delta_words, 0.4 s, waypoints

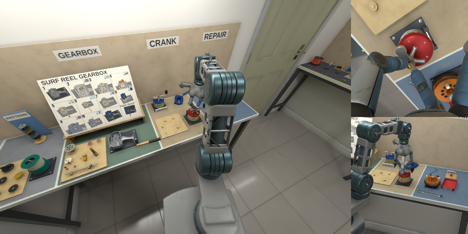R 128 528 602, 0 100 0, 81 -1 59, 13, tips 0 -16 157, 124 0 138, 0 16 157, -124 0 138. Camera 667, 0 72 69, 100 0 0

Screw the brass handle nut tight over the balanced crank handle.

R right 1 ccw 55 close 1t500500500i500500500m500500500r500500501
